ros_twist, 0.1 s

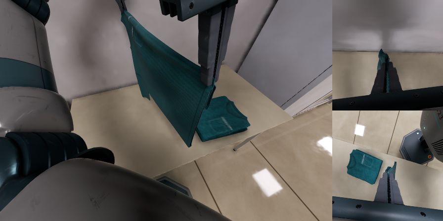R 336 38 542, 13 -18 -98, -79 58 -21, 4. L 702 534 543, 32 10 -94, 79 -58 21, 6. Base. Head 25 52. Camera 124 35 682, 55 26 -79, 42 -91 0

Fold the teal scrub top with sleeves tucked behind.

right_twist: {linear: {x: 0.000, y: -0.001, z: 0.044}, angular: {x: 0.00, y: 0.00, z: 0.00}}
right_gripper: {position: 0.001}
left_twist: {linear: {x: -0.001, y: 0.002, z: 0.054}, angular: {x: 0.00, y: 0.00, z: 0.00}}
left_gripper: {position: 0.007}
cmd_vel: {linear: {x: 0.000, y: 0.000}, angular: {z: 0.00}}
head: {pan: 0.00, tilt: 0.00}
